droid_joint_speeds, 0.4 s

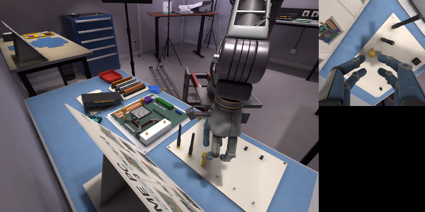R joints 22 29 88 0 63 161, 872 -217 83, 0 1 -100, -100 4 0, 28, tips 19 -22 147, 18 22 146, -18 22 146, -18 -22 147. Torso joints 260. Base. Camera 1159 -365 439, -81 -1 -59, -1 100 -1

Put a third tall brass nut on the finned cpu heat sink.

[0.01, 0.04, 0.08, -0.01, -0.14, -0.02, 0.78, 0.000, 0.000, 0.000, 0.000, 0.000, 0.000, 0.000, 0.000, 0.000, 0.000, 0.000, 0.000, 0.000, 0.000, 0.000, 0.000]
